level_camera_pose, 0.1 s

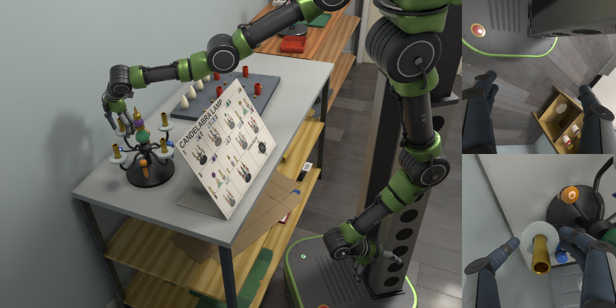R -467 878 1283, 0 100 0, 82 0 -57, 64, tips 0 -40 145, 12 41 147, -12 40 147. L 398 1216 865, 39 92 7, 91 -39 16, 126, tips 0 75 145, 12 -74 147, -12 -74 147. Base. Camera 1810, -5 62 78, 100 7 0
R383720571500600500582500443064t500500500i500500500m500500500 L599804466539592507591461516126t500500500i500500500m500500500 B500500500

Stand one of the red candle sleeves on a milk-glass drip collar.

R383720571500600500582500443069t500497500i500502500m500502500
